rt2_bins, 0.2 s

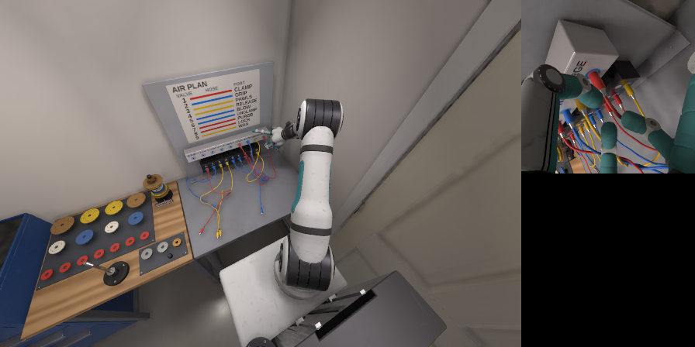R 729 -263 208, 70 28 -65, -71 35 -61, 28, tips 0 -21 133, 112 -37 130, 13 19 132, -12 19 132, -112 -36 129. Base. Camera 12 150 880, 57 -29 -77, -45 -89 0

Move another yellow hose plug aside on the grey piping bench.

0 112 129 132 128 128 128 202 128 128 128 128 128 128 128 128 128 128 128 128 128 128 128 128 128 128
